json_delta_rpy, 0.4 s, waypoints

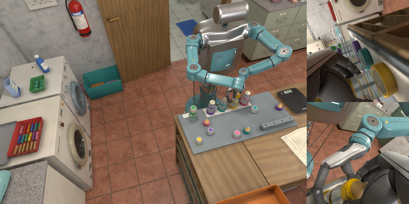R 468 -58 1005, 0 0 -100, -51 86 0, 39, tips 15 19 125, 21 73 126, 4 73 125. L 468 -58 934, 87 -15 -47, 17 99 0, 44, tips 16 -17 124, 22 -77 125, 4 -75 125. Base. Camera 1231 -758 2063, -64 9 -76, 24 97 -9

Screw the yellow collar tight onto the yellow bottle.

{"right": {"position": {"x": 0.2, "y": 0.7, "z": -11.0}, "rotation": {"roll": -0.1, "pitch": -0.3, "yaw": -26.4}, "grip": 0.25, "thumb": {"thumb_x": 1.2, "thumb_y": 21.8, "thumb_z": -4.4}, "index": {"index_x": -0.7, "index_y": -14.4, "index_z": -3.0}, "middle": {"middle_x": 1.1, "middle_y": -7.3, "middle_z": -2.1}}, "left": {"position": {"x": 0.0, "y": -0.1, "z": 0.0}, "rotation": {"roll": 0.0, "pitch": 0.1, "yaw": 0.1}, "grip": 0.31, "thumb": {"thumb_x": 1.6, "thumb_y": -21.9, "thumb_z": -4.7}, "index": {"index_x": -0.6, "index_y": 15.3, "index_z": -2.9}, "middle": {"middle_x": 0.3, "middle_y": 8.2, "middle_z": -2.0}}, "base": {"forward": 0.1, "left": 0.2, "turn_left": 0.0}}
